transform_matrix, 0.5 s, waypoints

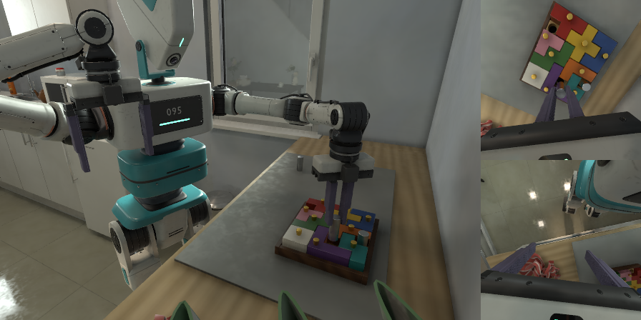R 285 -215 304, 0 0 -100, 0 100 0, 128. L 602 175 126, 0 0 -100, 54 84 0, 24. Base. Camera 908 -395 537, -70 60 -38, 65 76 -1
right matrix: -1.000 0.000 0.000 0.285 0.000 1.000 0.002 -0.215 0.000 0.002 -1.000 0.304; gripper: 0.128
left matrix: -0.839 0.544 0.002 0.602 0.544 0.839 -0.004 0.175 -0.004 -0.002 -1.000 0.126; gripper: 0.024
base: 0.000 0.000 0.000

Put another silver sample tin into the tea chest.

right matrix: -1.000 0.001 -0.001 0.285 0.001 1.000 0.001 -0.215 0.001 0.001 -1.000 0.304
left matrix: -0.839 0.544 0.000 0.600 0.544 0.839 -0.005 0.176 -0.003 -0.004 -1.000 0.120; gripper: 0.000
